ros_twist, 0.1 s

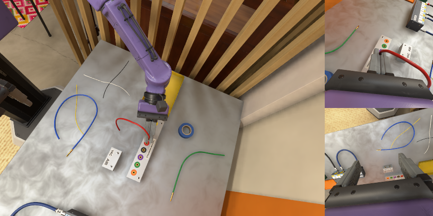R 405 -130 275, 0 0 -100, 0 100 0, 94. L 700 2 110, 27 -78 -57, -95 -32 0, 4. Camera 702 -126 683, -1 40 -92, 91 39 16

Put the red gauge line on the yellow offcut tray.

right_twist: {linear: {x: 0.000, y: 0.000, z: 0.000}, angular: {x: 0.00, y: 0.00, z: 0.00}}
right_gripper: {position: 0.094}
left_twist: {linear: {x: 0.000, y: 0.000, z: 0.000}, angular: {x: 0.00, y: 0.00, z: 0.00}}
left_gripper: {position: 0.000}
